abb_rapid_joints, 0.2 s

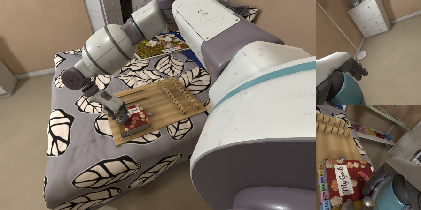R joints -42 130 48 100 116 -91 -152, 592 -356 770, -1 2 -100, -98 -20 1, 23, tips 21 36 153, 33 80 154, 9 79 155. L joints 91 44 -23 104 49 -104 27, 789 338 1074, 0 0 -100, -100 0 0, 119, tips 22 14 152, 30 -130 154, 6 -130 154. Torso joints 348. Base. Head -60 45. Camera 202 -70 1300, 35 -61 -71, -87 -50 0
T_ROB_R: MoveAbsJ [-41.8,130.0,48.4,100.3,115.8,-91.3,-152.2], vmax, fine, tool0;
T_ROB_R: g_MoveTo 23.1;
T_ROB_R: Set_thumb [21.4,36.0,153.1];
T_ROB_R: Set_index [33.5,79.6,154.3];
T_ROB_R: Set_middle [9.2,79.3,154.5];
T_ROB_L: MoveAbsJ [90.7,44.1,-23.1,104.5,49.4,-103.8,27.3], vmax, fine, tool0;
T_ROB_L: g_MoveTo 119.0;
T_ROB_L: Set_thumb [21.5,13.7,151.9];
T_ROB_L: Set_index [29.9,-129.6,153.6];
T_ROB_L: Set_middle [5.8,-130.1,154.5];
Set_torso [348.0];
Set_base [0.0,0.0,0.0];
Set_head [-60.1,44.9];

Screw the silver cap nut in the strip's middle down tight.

T_ROB_R: MoveAbsJ [-39.9,132.2,46.8,105.0,106.1,-94.2,-163.5], vmax, fine, tool0;
T_ROB_R: g_MoveTo 15.7;
T_ROB_R: Set_thumb [21.4,40.0,153.1];
T_ROB_R: Set_index [33.5,76.2,154.2];
T_ROB_R: Set_middle [9.2,74.3,154.6];
T_ROB_L: MoveAbsJ [91.4,44.0,-23.1,104.4,49.5,-104.2,27.4], vmax, fine, tool0;
Set_torso [343.4];
Set_base [-0.1,-0.1,0.0];
Set_head [-59.9,45.0];
